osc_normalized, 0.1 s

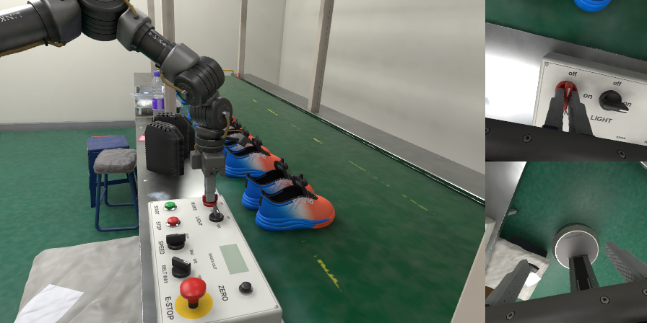R 457 14 1176, 0 0 -100, 0 -100 0, 110. L 367 714 855, 0 -1 -100, 71 -71 1, 9. Camera 760 105 1236, -42 83 -37, 88 47 5

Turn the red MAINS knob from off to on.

[0.000, 0.000, 0.000, 0.000, 0.000, 0.000, -1.00, 0.000, 0.000, 0.000, 0.000, 0.000, -0.197, 1.00]
